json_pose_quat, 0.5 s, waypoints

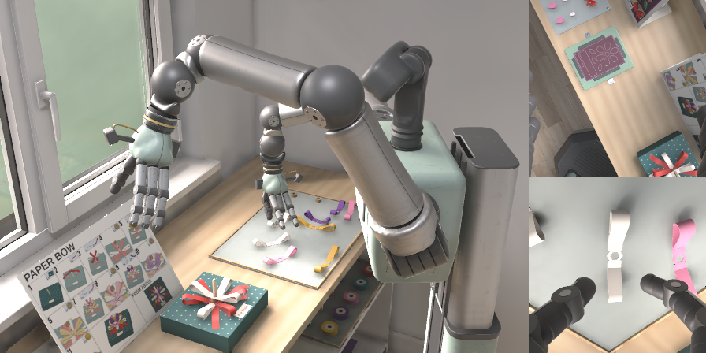R 319 -536 93, -1 16 -99, -46 88 15, 36, tips 0 -27 145, 23 100 131, 0 26 146, -23 101 130. L 588 196 551, 37 23 -90, 52 -85 0, 126, tips 0 76 145, 23 -74 147, 0 -74 147, -23 -74 147. Base. Camera 339 1317 1167, 0 -89 -45, -100 0 -1
{"right": {"position": [0.319, -0.536, 0.093], "rotation": [0.014, -0.234, 0.969, 0.082], "gripper": 0.036, "thumb": [0.000, -0.027, 0.145], "index": [0.023, 0.100, 0.131], "middle": [0.000, 0.026, 0.146], "ring": [-0.023, 0.101, 0.130]}, "left": {"position": [0.588, 0.196, 0.551], "rotation": [0.062, -0.939, -0.264, -0.213], "gripper": 0.126, "thumb": [0.000, 0.076, 0.145], "index": [0.023, -0.074, 0.147], "middle": [0.000, -0.074, 0.147], "ring": [-0.023, -0.074, 0.147]}, "base": [0.000, 0.000, 0.000]}

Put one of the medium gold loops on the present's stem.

{"right": {"position": [0.187, -0.590, 0.079], "rotation": [0.020, 0.158, 0.985, 0.073], "index": [0.023, 0.103, 0.128], "ring": [-0.023, 0.103, 0.130]}, "left": {"position": [0.589, 0.196, 0.551]}}
